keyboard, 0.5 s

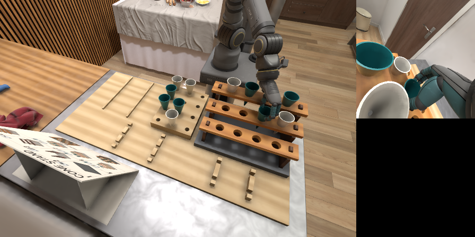R 306 456 412, 4 100 -1, 13 -1 -99, 40, tips 12 11 104, 18 63 105, 4 62 105. Base. Camera 636, 1 77 64, 100 -1 0

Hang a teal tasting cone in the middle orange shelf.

> a1 r17 z7 thumb 0 -12 1 index 0 9 1 middle 0 7 1
